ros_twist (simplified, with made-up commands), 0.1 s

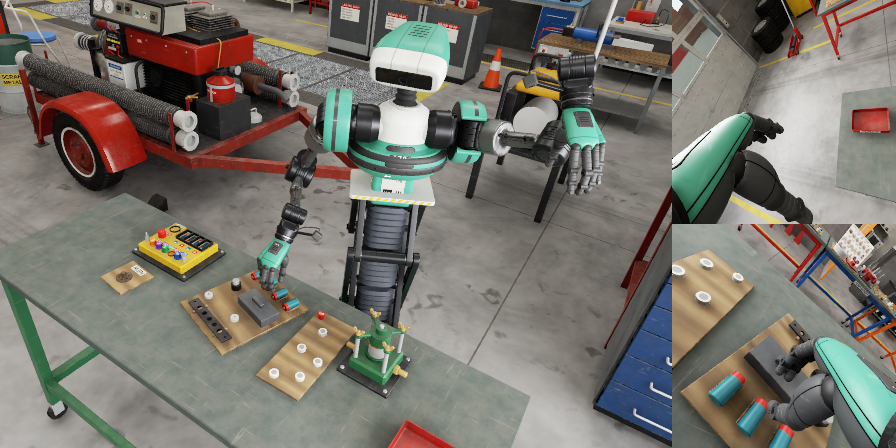R 326 -348 92, 0 0 -100, 86 -51 0, 33, tips 15 23 125, 24 71 126, 7 71 126, -10 40 66, -21 39 59. L 537 288 643, 0 0 -100, -99 -12 0, 96, tips 15 12 123, 21 -106 124, 4 -106 125, -13 -107 122, -28 -104 102. Base. Camera 1498 -176 1103, -83 0 -55, -5 100 7

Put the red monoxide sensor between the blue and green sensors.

right_twist: {linear: {x: 0.071, y: 0.223, z: -0.050}, angular: {x: 0.00, y: 0.00, z: 0.00}}
right_gripper: {position: 0.033}
right_thumb: {thumb_x: 0.000, thumb_y: 0.000, thumb_z: 0.000}
right_index: {index_x: 0.000, index_y: 0.000, index_z: 0.000}
right_middle: {middle_x: 0.000, middle_y: 0.000, middle_z: 0.000}
right_ring: {ring_x: 0.000, ring_y: 0.000, ring_z: 0.000}
right_little: {little_x: 0.000, little_y: 0.000, little_z: 0.000}
left_twist: {linear: {x: 0.000, y: 0.000, z: 0.000}, angular: {x: 0.00, y: 0.00, z: 0.00}}
left_gripper: {position: 0.096}
left_thumb: {thumb_x: 0.000, thumb_y: 0.000, thumb_z: 0.000}
left_index: {index_x: 0.000, index_y: 0.000, index_z: 0.000}
left_middle: {middle_x: 0.000, middle_y: 0.000, middle_z: 0.000}
left_ring: {ring_x: 0.000, ring_y: 0.000, ring_z: 0.000}
left_little: {little_x: 0.000, little_y: 0.000, little_z: 0.000}
cmd_vel: {linear: {x: 0.000, y: 0.000}, angular: {z: 0.00}}
